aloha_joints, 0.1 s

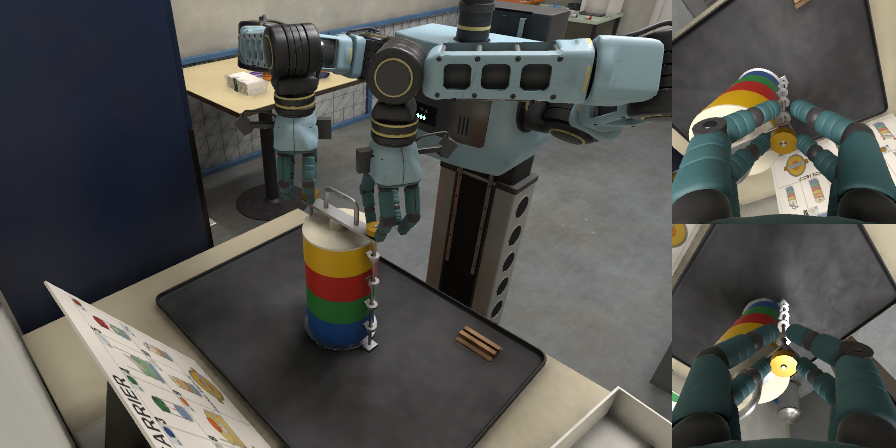R joints 102 17 -84 84 -80 100 23, 473 -20 256, 0 0 -100, -69 -72 0, 5, tips 19 -12 128, 19 10 128, -19 18 130, -19 -19 131. L joints 125 40 -111 105 -64 86 121, 444 146 255, 0 0 -100, 47 88 0, 7, tips 19 13 128, 19 -11 128, -19 -19 130, -19 18 130. Torso joints 672. Base. Camera 891 513 629, -57 -61 -55, -73 69 0
[2.189, 0.698, -1.942, 1.830, -1.114, 1.506, 2.106, 0.07, 0.019, 0.013, 0.128, 0.019, -0.011, 0.128, -0.019, -0.019, 0.130, -0.019, 0.018, 0.130, 1.773, 0.295, -1.464, 1.466, -1.393, 1.749, 0.393, 0.05, 0.019, -0.012, 0.128, 0.019, 0.010, 0.128, -0.019, 0.018, 0.130, -0.019, -0.019, 0.131, 0.672, 0.000, 0.000, 0.000]

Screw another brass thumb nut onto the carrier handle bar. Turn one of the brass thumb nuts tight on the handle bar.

[2.193, 0.699, -1.944, 1.836, -1.113, 1.505, 2.137, 0.00, 0.019, 0.006, 0.124, 0.019, 0.000, 0.120, -0.019, 0.000, 0.119, -0.019, 0.000, 0.119, 1.798, 0.334, -1.489, 1.535, -1.361, 1.728, 1.077, 0.14, 0.019, -0.018, 0.131, 0.019, 0.018, 0.131, -0.019, 0.018, 0.131, -0.019, -0.018, 0.131, 0.673, 0.000, 0.000, 0.000]
